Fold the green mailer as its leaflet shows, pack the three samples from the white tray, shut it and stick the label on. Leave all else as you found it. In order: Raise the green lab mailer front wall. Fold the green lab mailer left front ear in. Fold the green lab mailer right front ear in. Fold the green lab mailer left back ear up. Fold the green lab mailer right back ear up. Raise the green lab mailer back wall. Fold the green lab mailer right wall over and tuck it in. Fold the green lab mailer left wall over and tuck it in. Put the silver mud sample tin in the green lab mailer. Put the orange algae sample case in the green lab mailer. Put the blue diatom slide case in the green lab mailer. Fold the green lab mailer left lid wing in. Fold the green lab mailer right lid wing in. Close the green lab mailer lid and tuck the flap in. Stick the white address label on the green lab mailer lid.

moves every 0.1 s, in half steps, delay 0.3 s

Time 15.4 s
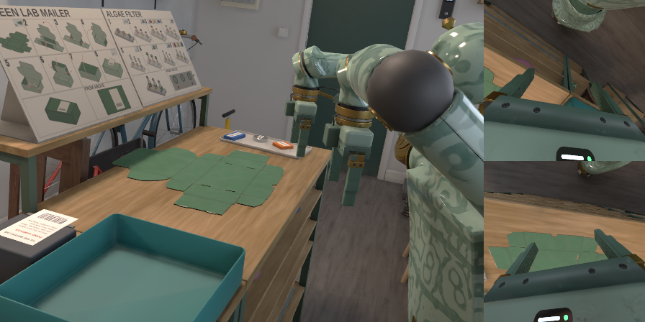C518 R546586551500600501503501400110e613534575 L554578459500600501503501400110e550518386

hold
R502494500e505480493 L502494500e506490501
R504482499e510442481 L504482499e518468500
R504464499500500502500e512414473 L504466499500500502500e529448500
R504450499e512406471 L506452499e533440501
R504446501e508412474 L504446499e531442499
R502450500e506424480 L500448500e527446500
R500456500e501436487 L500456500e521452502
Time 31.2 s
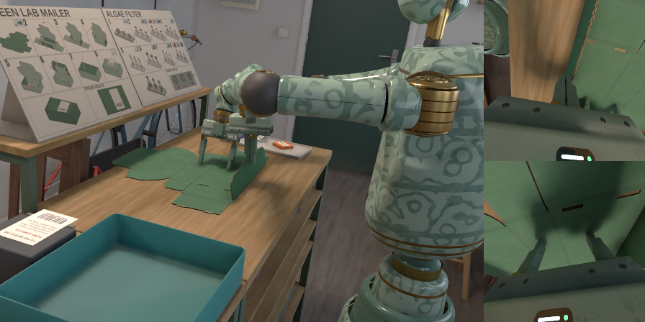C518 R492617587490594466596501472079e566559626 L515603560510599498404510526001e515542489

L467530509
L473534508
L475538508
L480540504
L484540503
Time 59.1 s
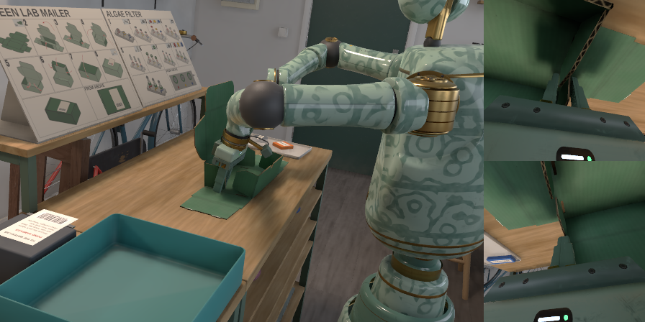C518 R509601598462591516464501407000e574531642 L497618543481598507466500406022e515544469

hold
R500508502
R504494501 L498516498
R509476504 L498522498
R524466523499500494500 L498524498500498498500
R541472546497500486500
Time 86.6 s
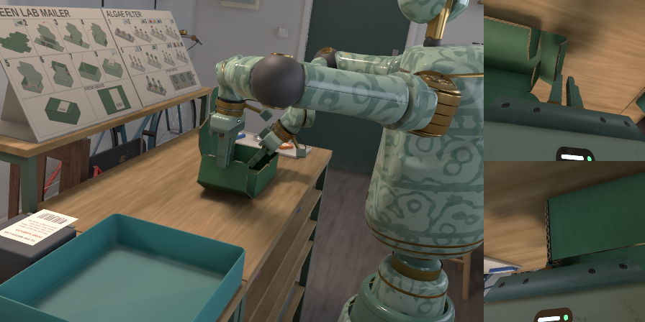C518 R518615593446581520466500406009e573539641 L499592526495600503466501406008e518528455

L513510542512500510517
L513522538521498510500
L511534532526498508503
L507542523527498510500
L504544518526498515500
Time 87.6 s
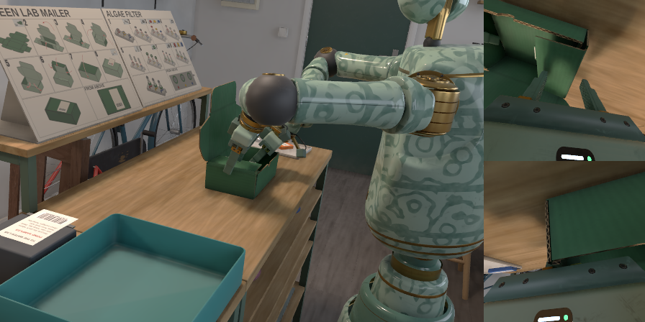C518 R518615593445581520467500406009e573539642 L503601543472591530467521408063e517539455

hold
hold
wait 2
L496510499495498507497
L494518499491498514500
L494524501487498517500
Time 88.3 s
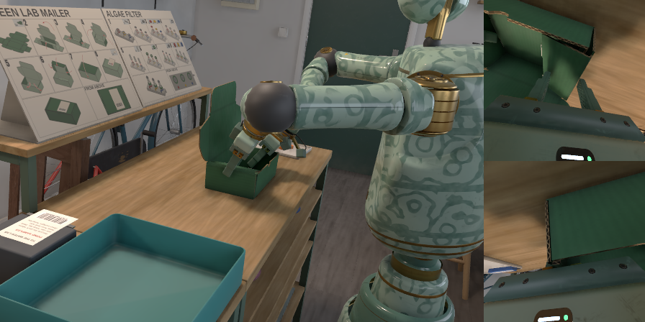C518 R518615593445581520466500406009e573539642 L503603544465588532467521408052e517542455

L492524500487498517495
L487530497482498522500e492504545
L482534494479498525493
L486522493485498518500
L492508492493500508492
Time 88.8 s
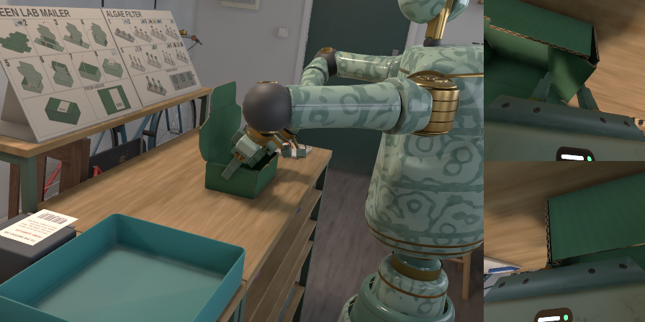C518 R518615593445581520466500406009e573539641 L502607545455586526466510406046e516543460

L493502489
L491502486498500502490
L491502486
L491502486500498502487
L492504490
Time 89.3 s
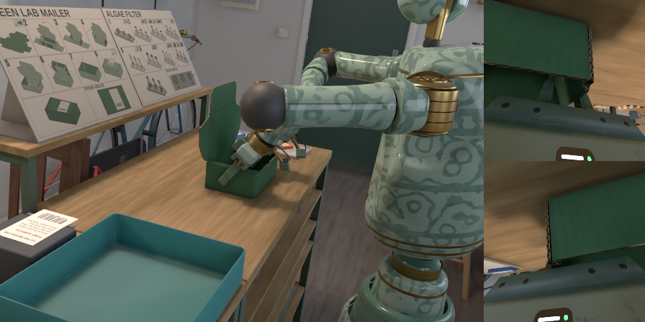C518 R518615592445581519466500406009e573539641 L499611543445582517466497406025e515544466

L494506491498498502500
L494510493495498503500
L494514493491500504500
L494516491487500505500
L494516491485498505504
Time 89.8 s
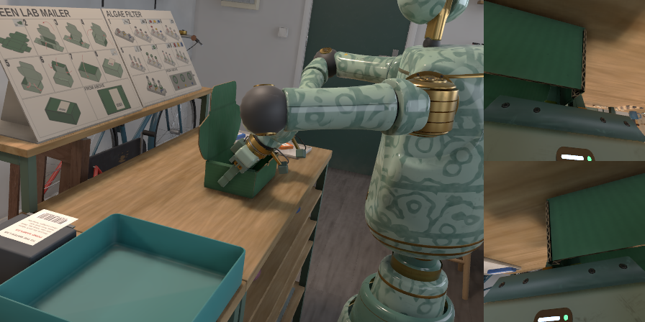C518 R518615592445581519466500406009e572539641 L498613541444581518466497406013e516545464

L496518491483498506500
L496520493483498506500
L496522493485500505500
L494522493485498505500
L494524493487498507500
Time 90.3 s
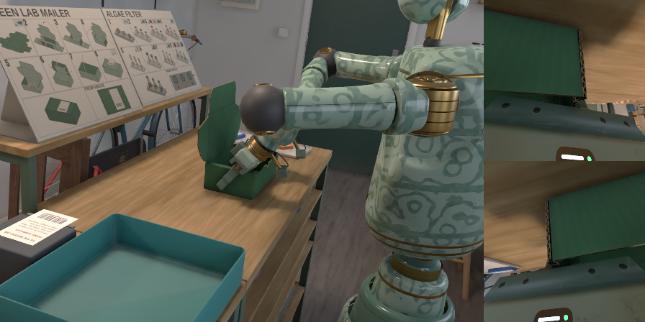C518 R518615592446581520466501406009e572539641 L498614540441580509466486407019e515546470

L494524491489496507500
L496524493491496506510
hold
L497520497497496505491
hold
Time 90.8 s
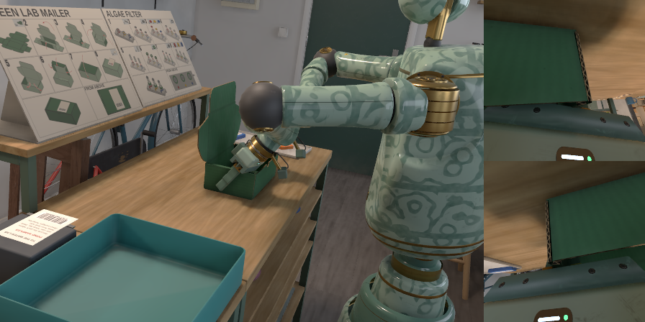C518 R518615592446581520466501406009e572539641 L498615540440580504466479408021e515545472

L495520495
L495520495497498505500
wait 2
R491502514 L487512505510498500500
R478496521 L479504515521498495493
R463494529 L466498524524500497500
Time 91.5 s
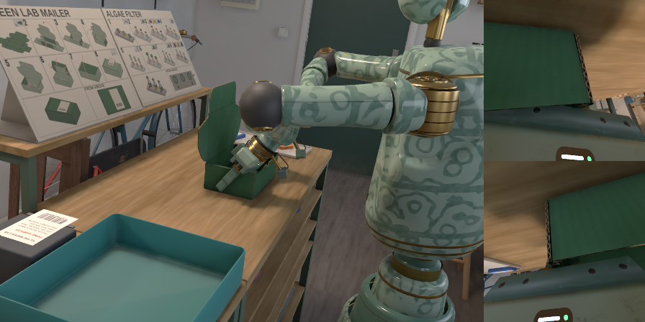C518 R518615592446581520466501406009e572539641 L498615540440580502466477409023e515545473

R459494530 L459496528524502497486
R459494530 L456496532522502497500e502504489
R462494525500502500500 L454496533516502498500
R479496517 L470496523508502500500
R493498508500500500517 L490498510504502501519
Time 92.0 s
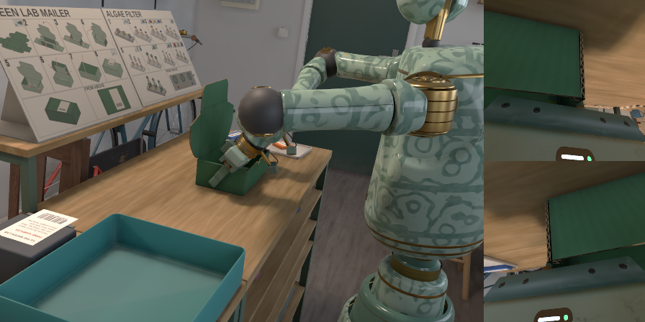C518 R509614598445581520466501406009e573539642 L490615547445582518466498406010e515547468

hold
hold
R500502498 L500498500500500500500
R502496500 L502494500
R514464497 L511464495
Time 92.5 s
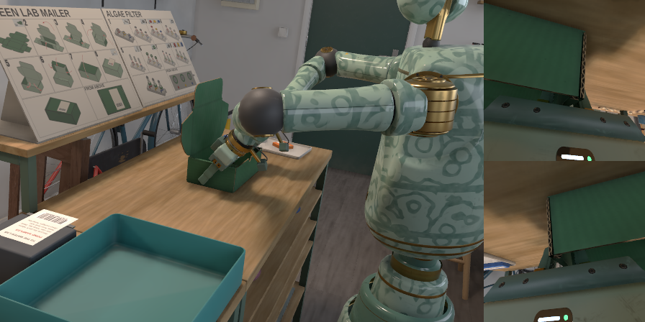C518 R507613600446581520466501406028e573539642 L486614550445581522465502406028e515547469

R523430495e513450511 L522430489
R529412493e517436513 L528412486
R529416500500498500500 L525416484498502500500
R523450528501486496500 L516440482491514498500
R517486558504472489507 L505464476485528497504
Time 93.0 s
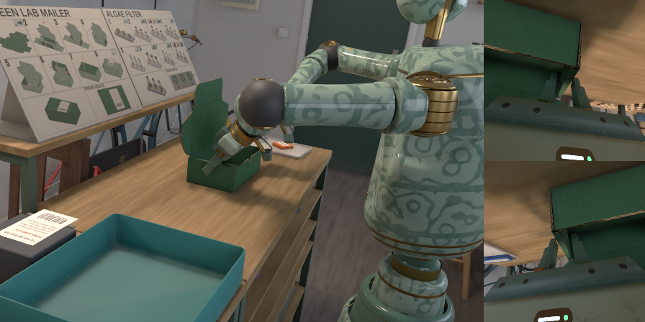C518 R510601599445581520466500406028e576530644 L489602548445581522465502406028e515540465

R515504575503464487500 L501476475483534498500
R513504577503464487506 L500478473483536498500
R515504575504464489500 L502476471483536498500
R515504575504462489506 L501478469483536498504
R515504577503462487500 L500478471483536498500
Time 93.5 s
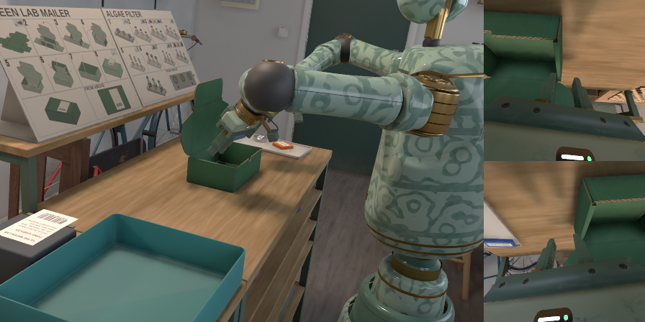C518 R515596610448585510486504401040e587528654 L491592543451584524447493415032e516533459

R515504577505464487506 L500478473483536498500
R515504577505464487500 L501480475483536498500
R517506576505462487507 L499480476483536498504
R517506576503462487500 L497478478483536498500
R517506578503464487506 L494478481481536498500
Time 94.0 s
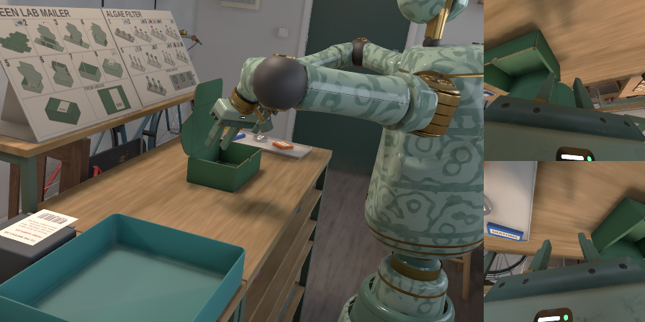C518 R519597630458591497520506402053e603530663 L492586535461589525422483439036e519530450

R515508579506464489500e507504503 L492476483481536498500
R517512576506462489504 L493478485483536498500
R517516576505462487500 L491476486483536498500
R517522576505464487500 L489474488483536498500
R515524577503464487500 L490474490481536498500
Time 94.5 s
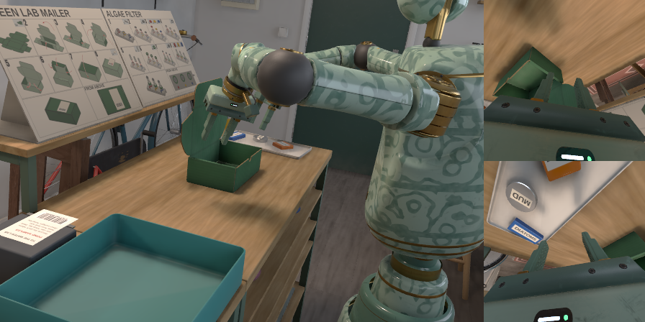C518 R523599653473595487555504416070e609533665 L490580530472594522406478475040e521526447

R517524574504466489500 L489476488481536498500
R510514545503478493500 L488478490483536498500
R506504517 L490476490483536498500
L490478490485532497500
L492480490485528499500
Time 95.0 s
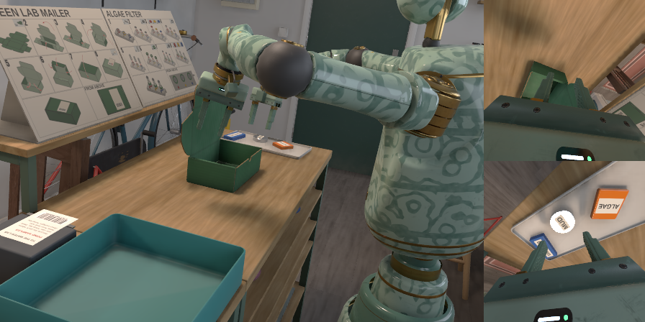C518 R527605670487598483576499435070e604537664 L487574527480597515403479507040e520524449

L494486493490520500500
L497492497494510499500
L500498498498504500500
hold
hold
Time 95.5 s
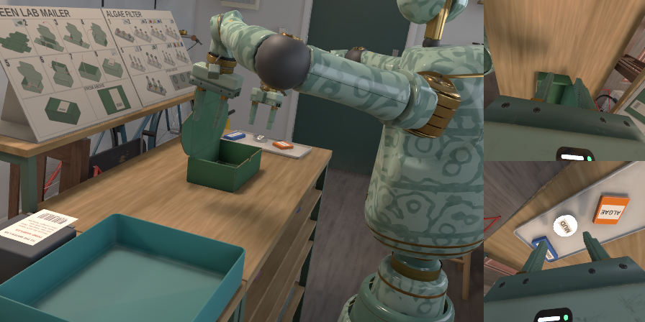C518 R527605671488598484577499436070e603537663 L485569525485599507407483533040e520521453

L500498500
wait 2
R508536500
R515568503
R513562503
R504530501e498506498
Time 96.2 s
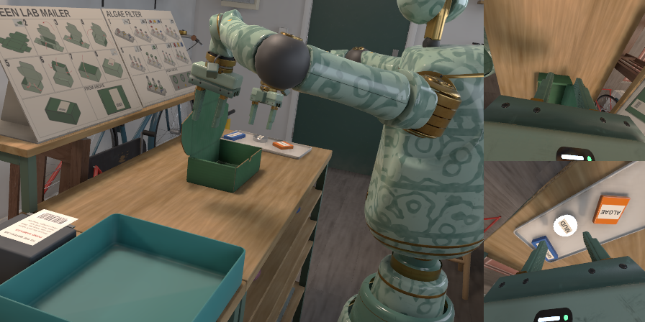C518 R527605671487598484577499436070e603538663 L485569525484598507408483534040e520521453

R502510498
hold
hold
R500498502502500500479
R500498500
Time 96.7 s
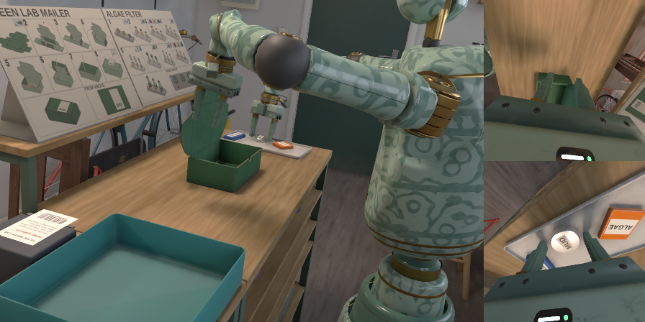C518 R529616671487598484577499436070e603542663 L485569525484598507408483534040e520521453

R500498498500500500500
hold
hold
R502500500500500500495
hold
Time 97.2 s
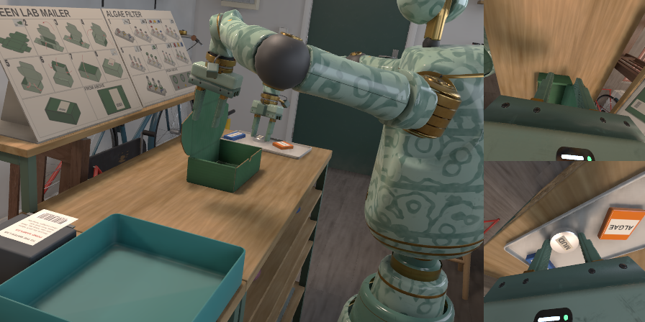C518 R529616671488598484577499436052e603542663 L485569525484598507408483534040e520521453

hold
R501464496
R500430490500504500500
R495426470500516500500
R493446450500530500500
R492464438500538500500
R492472434500538500500
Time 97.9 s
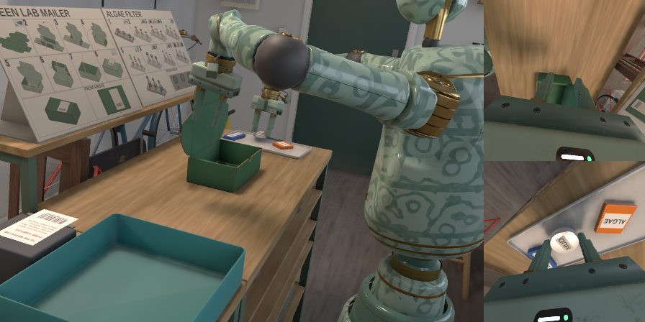C518 R529609671487598484576500435052e605539664 L485569525484598507408483534040e520521453

R492476434500538500500e497472497
R491476432500538500500
R491478432498538500500
R493478432498538500500
R493480434500538498500
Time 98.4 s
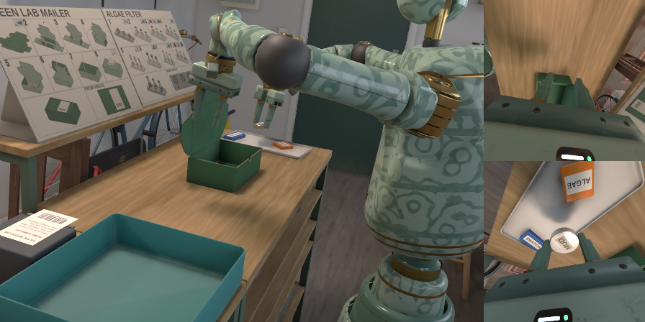C518 R527599654482598491549501413052e606530664 L485569525484598507408483534040e520521453

R493480434500538498500
R492484436500538500500
R492488436500538500500e464468477
R493492434500540500500
R493496432498540500500
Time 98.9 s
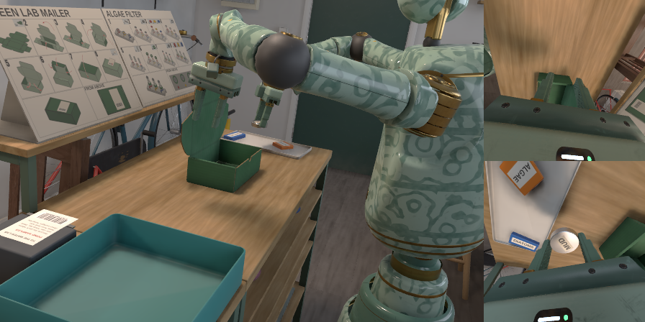C518 R524594636481598497516500401052e600523661 L485569525484598507408483534040e520521453

R493496430498538500500
R492496428500538500500
R487498425500534500500
R482498420500526500500
R473500414500516500500
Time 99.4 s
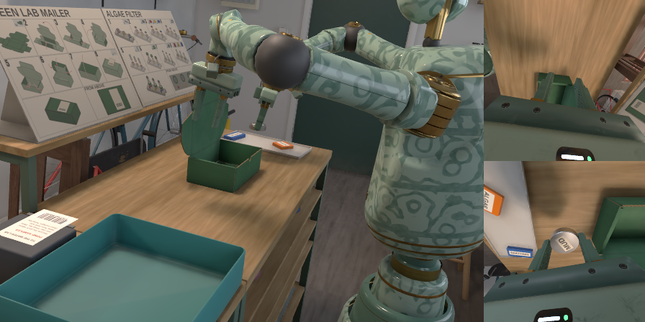C518 R522593620480598503485500401052e591517654 L485569525484598507408483534040e520521453

R467500409
R464502402498500500500
R461500398
R459500397
R459502398e449506409
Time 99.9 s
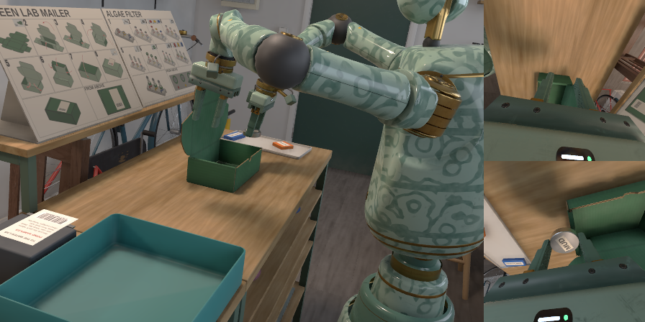C518 R515593596482598508465501406052e573513635 L485569525484598507408483534040e520521453

R461504398
R463508406
R473536432
R484566463
R493592485
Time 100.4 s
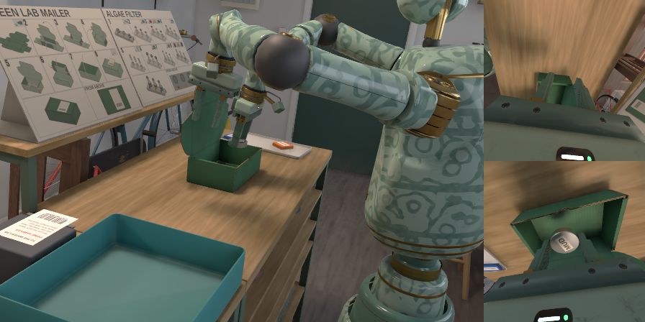C518 R504594569482598508465501406052e560516611 L485569525484598507408483534040e520521453

R497596497
R500572502
R501536504
R503514503
R500504502500500500510
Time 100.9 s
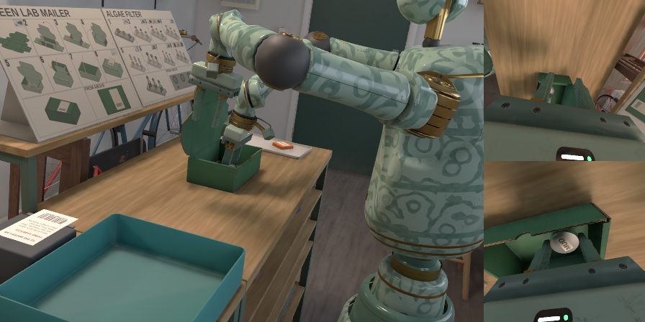C518 R501613561482598508465501406052e556530604 L485569525484598507408483534040e520521453

R500500502500500500509
hold
hold
hold
R502498500
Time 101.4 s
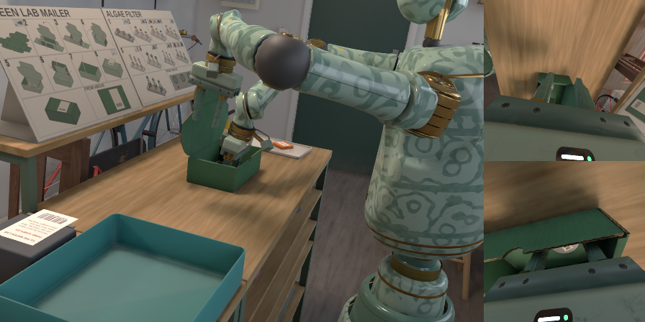C518 R501616562481598507465500406061e556531604 L485569525484598507408483534040e520521453

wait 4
R500498500
hold
hold
hold
R508454498
R516410497e513430511
R521396503
R524410517
R528444551
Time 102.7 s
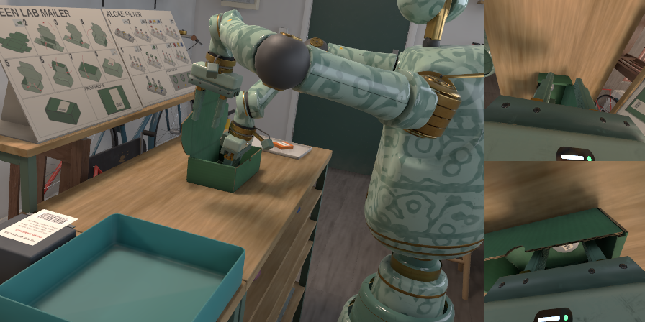C518 R502610562481598507465500406061e557524606 L485569525484598507408483534040e520521453

R531474585
R535490603
R536494607
R536496607
R536496605
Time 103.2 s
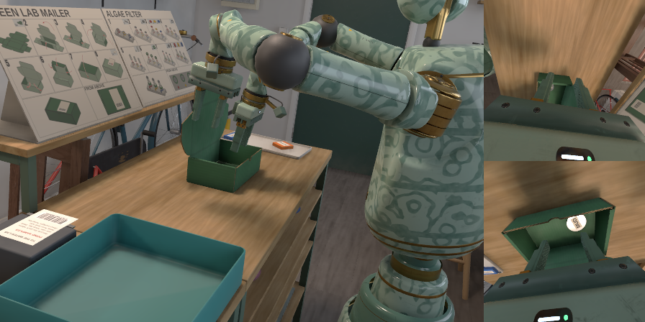C518 R509595574481598507465500406061e565513622 L485569525484598508408483534040e520521453

R535496603
R535496601502498498500
R536500597502490500500
R536502586502480500500
R538506578500472500500e568520557
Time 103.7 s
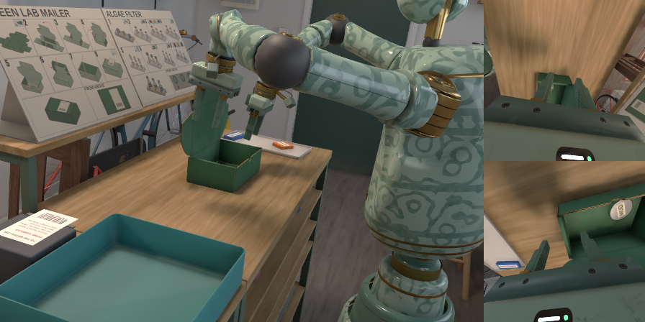C518 R518594601481598507466500406061e580513644 L485569525484598508408483534040e520521453

R541508573500464500506e569522550
R540508569500462500500
R539508567500462500500
R539508567500462500500
R539510567502462500504
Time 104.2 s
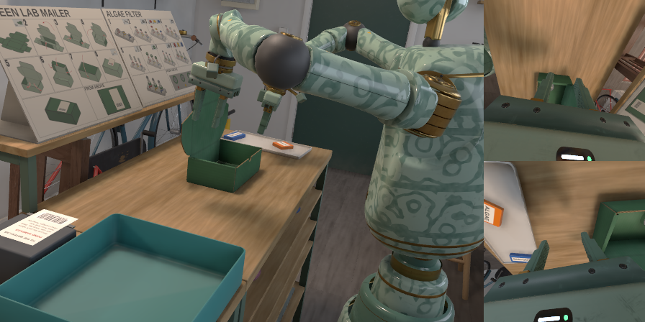C518 R527595621480598503485500401067e595517656 L485569525484598508408483534040e520521453

R539512567502462500500
R539514567500462500500
R539516567500462500500
R539522567500460500500
R539526563502462500500
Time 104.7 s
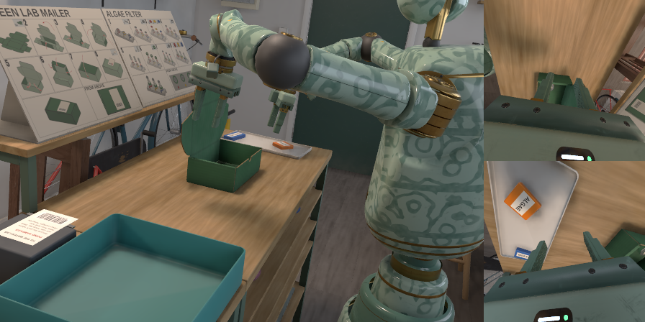C518 R537598639480598496520500402071e613526666 L485569525484598508408483534040e520521453

R533524558502466500500
R523516538500478500500
R510506516500490500500
R503500503
hold
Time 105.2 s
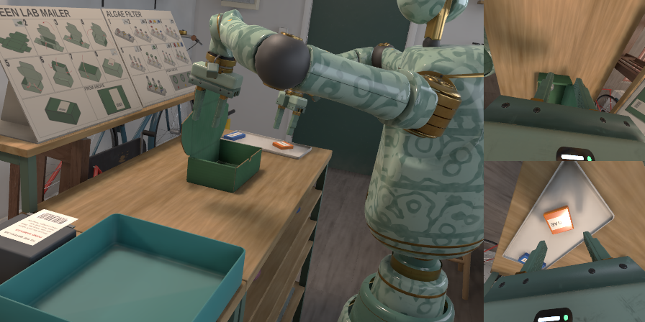C518 R548604657483598489554500416071e627533669 L485569525484598507408483534040e520521453

hold
hold
R504536501
R508566500e492512500
R506560501
R502530500
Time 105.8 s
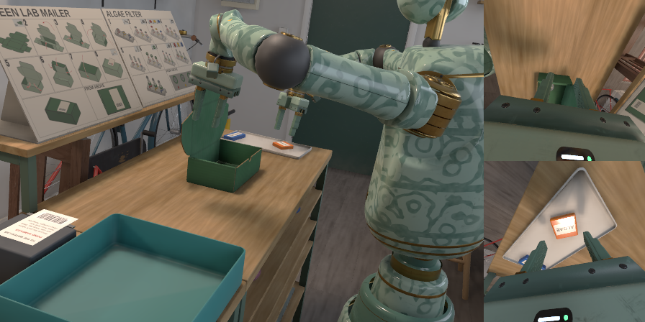C518 R548605658484598488556499417071e627533669 L485569525484598507408483534040e520521453

R502512500
hold
hold
R502498500500502500479
hold
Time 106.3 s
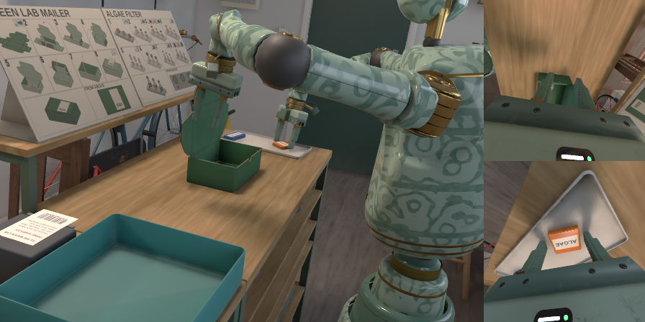C518 R549616659484598489556500417071e625536669 L485569525484598507408483534040e520521453

R500498500500500500500
R500500500
hold
R502500498500500500493
R502500498500500500504
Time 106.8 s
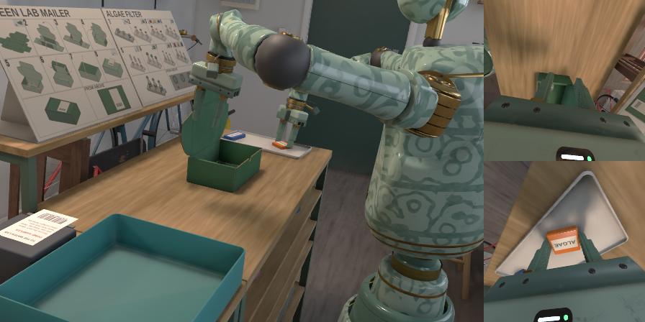C518 R549616659484598489555500417054e625536669 L485569525484598507408483534040e520521453

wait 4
R497462497
R493426489500504500500
R482422467500518500500
R470444447500532500500
R461460435500538500500
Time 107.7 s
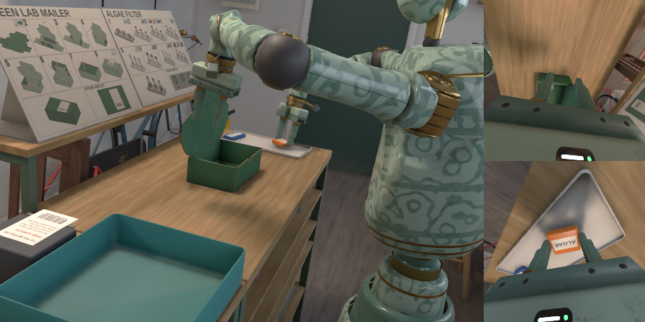C518 R549611658483598489555500417054e626535669 L485569525484598507408483534040e520521453

R458468431500538500500e446466489
R460470429500538500500
R460472431500540500500
R460474431500540500500
R460478431500540500500
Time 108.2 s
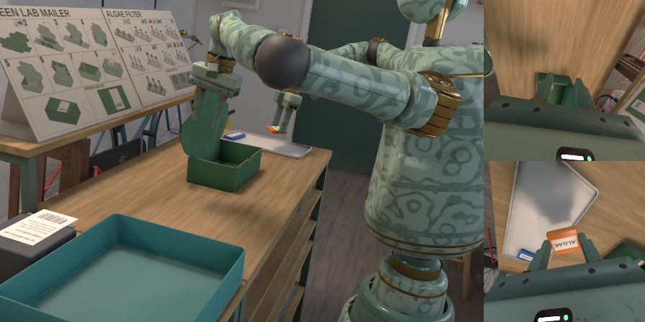C518 R539597641481598495525500403054e616526666 L485569525484598507408483534040e520521453

R460484431500538500500
R460490429498538500500
R459494427498540500500
R461498425500538500500e421468440
R460498421500530500500
